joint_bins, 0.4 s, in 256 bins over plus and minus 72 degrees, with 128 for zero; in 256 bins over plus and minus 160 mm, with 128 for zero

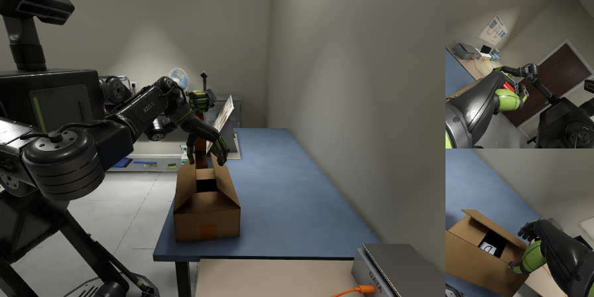R joints 82 5 -76 99 50 -89 64, 461 115 215, -1 0 -100, 91 41 -1, 66, tips 15 6 124, 21 87 125, 4 87 125, -12 88 121, -27 90 109. L joints 3 46 33 100 143 -97 29, 303 321 348, -51 -86 1, -86 50 -11, 0, tips 35 -63 102, 20 -37 73, 5 -35 73, -9 -31 71, -22 -29 69. Torso joints 428. Base. Camera 690 -471 498, -27 89 -37, 96 29 0

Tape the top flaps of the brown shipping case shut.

128 129 128 127 128 130 126 176 128 128 128 128 128 128 128 128 128 128 128 128 128 128 128 129 128 126 127 127 128 128 0 128 128 129 128 128 128 128 128 128 128 128 128 128 128 128 128 132 125 126
